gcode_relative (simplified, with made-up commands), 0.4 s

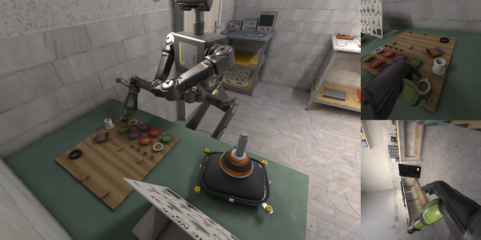R 15 256 173, -93 11 34, -12 80 -59, 96, tips 15 -12 123, 21 106 124, 4 106 125, -13 107 122, -28 104 102. L 528 -104 43, 45 -22 -86, -44 -90 0, 34, tips 15 -13 124, 15 -80 126, 6 -44 74, -10 -40 66, -21 -39 59. Base. Camera 753 774 650, -47 -63 -62, -79 62 -3

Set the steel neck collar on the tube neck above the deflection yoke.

T2 G91 G1 X0.0 Y0.4 Z-10.3 A0.0 B0.0 C0.0 S38.0
T2 M100 (thumb) -0.5 7.0 0.5
T2 M100 (index) -0.4 -6.3 0.5
T2 M100 (middle) 0.0 0.3 1.1
